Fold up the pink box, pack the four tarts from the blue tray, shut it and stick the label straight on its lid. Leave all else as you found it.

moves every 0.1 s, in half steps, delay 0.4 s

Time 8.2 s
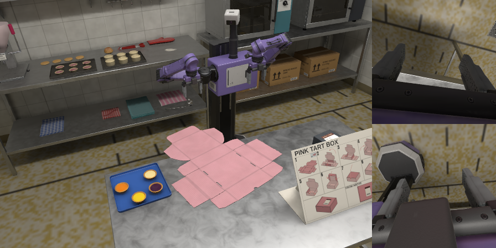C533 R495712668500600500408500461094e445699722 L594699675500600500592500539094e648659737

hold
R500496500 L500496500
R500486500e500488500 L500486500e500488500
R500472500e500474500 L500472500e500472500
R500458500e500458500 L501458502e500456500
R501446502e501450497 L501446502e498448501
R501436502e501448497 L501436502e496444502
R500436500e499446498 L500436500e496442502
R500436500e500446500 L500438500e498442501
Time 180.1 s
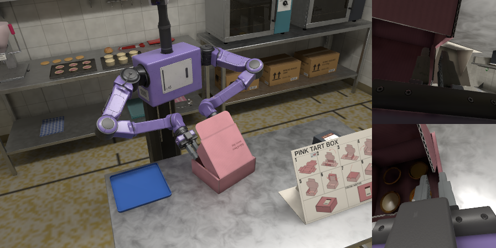C533 R499723527551552432419503442018e398675527 L541723557550552431580504560019e581659630

R524458568478458546500 L523486520520566495500
R535456563478458548500e579500489 L533490513521566497500e504422602
R541450558480458547500 L538496506521566497500e500436584
R541444554479458545526 L539498499519566498500e491440551
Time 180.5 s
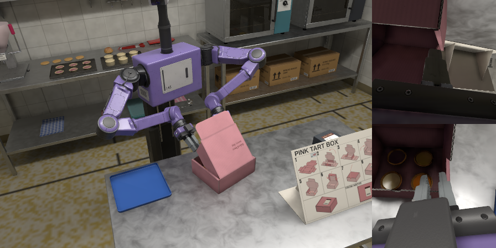C533 R498719537553556436433481428018e401674526 L540721562530557424594498535000e586646641

R537438545479458545500 L532504489519566498500e479432499
R532432536479458545500 L525508479518566496500e466422447
R525424526479458545500 L516512468518566496500e448416401
R522418518479458545500 L510518460518566496500e431424369
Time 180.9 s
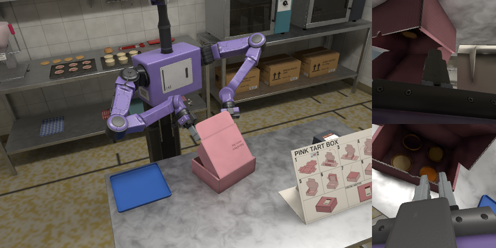C533 R503711549552563442462456419018e413673523 L545719565502566425600493496000e588632657

R520416515478458546500 L504520456518566496500e416442352
R521414512479458545500 L501520455518564496500e408464353
R525416501480462543500 L498518463516554497500e416486374
R531420490485466538500 L496514473514542498500e430500405
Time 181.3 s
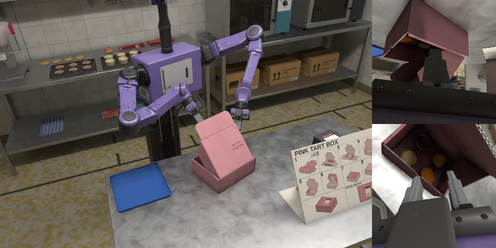C533 R509698556547570447501439421044e430664522 L550721562473575440588494453000e581617646

R534434475490478525500 L497508484508526498500e457504443
R533452467
R525472473
hold
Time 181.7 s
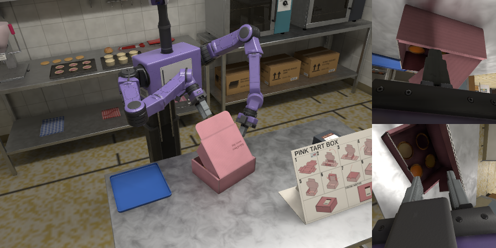C533 R513685557542575448532434432044e437654522 L551724555458580458568498427000e569612628

hold
hold
hold
hold
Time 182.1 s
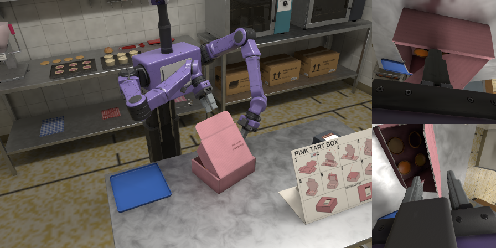C533 R518676553538577449546436438044e440650522 L550725553454582466559500420000e564613621

hold
hold
R498500501
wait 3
R510530489501500502500e498536501 L502510499
R521558474504500503500e498566505 L504520498e499514489
R529574464e494580507 L504526498e498518486
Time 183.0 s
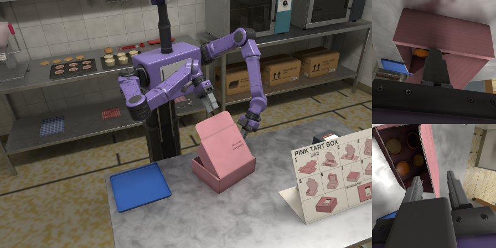C533 R519675552538577448545436438044e439650522 L550725553454582466560500420000e564613621

R530568461e491572509 L504526498e495516485
R522552467e492552506 L502520499e496512486
R515534480500498500460e494534505 L498518501e493510486
R506518490500500500460 L498516501e491508486
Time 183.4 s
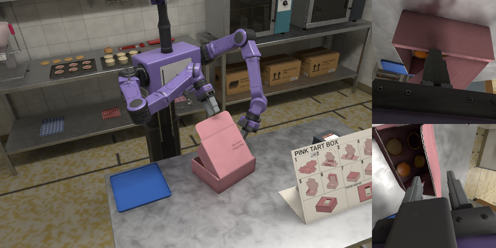C533 R521681550538578449546437438044e439654522 L551727553454582466559500420000e564614620

R503506496496500497464 L498514501e492508488
R498506501481500487500 L500514500e492508488
R495510504464500475500 L501518502e492508488
R496514506452500465500
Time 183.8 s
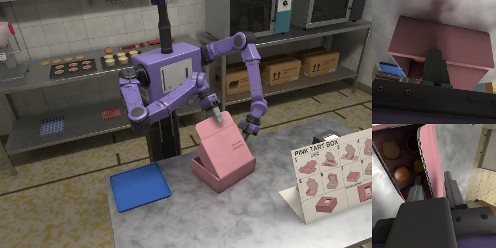C533 R525690544537578450547438437007e438665524 L551731553454582466559500420000e563617617

R495516504448500460500
R497516504446500461500e497528508
R498516501445500460500e500528509
R500518500445500460500
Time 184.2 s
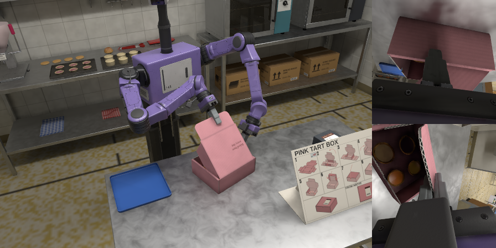C533 R524691545546564438538423449006e437668524 L551732553453581465560499420000e562617616

R501518497445500460500e519514511
R503518496445500460500e532504511
R504518494445500460500e542498513
R505518491445500460500e544506519
